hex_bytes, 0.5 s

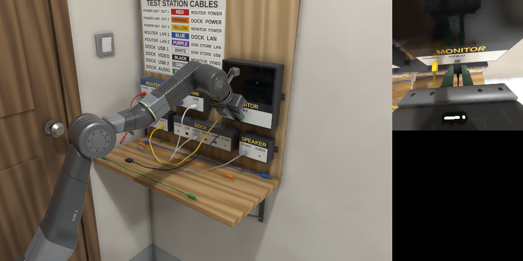R 144 386 1095, 45 70 56, 79 -1 -62, 19. Base. Camera 1426, 0 37 93, 100 0 0

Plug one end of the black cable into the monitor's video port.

868803866800800800FFF7FB8017FF
